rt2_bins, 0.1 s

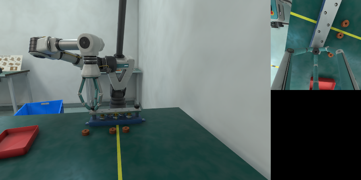R 610 -285 86, 0 0 -100, 90 -43 0, 21, tips 0 -17 199, 13 10 200, -15 8 199. Base. Camera 1295 -349 329, -90 37 -24, 38 93 0

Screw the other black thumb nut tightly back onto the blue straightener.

0 128 128 128 128 128 84 246 128 128 128 128 128 128 128 128 128 128 128 128
